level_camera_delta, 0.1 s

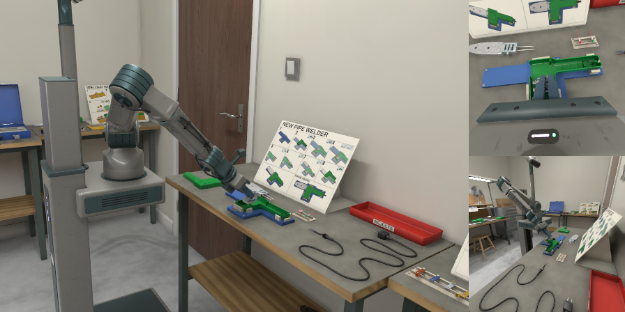R 73 508 1343, 61 68 39, 54 0 -84, 5. Base. Camera 575, 1 26 96, 100 -4 0

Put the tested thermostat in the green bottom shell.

R500511500500500500495
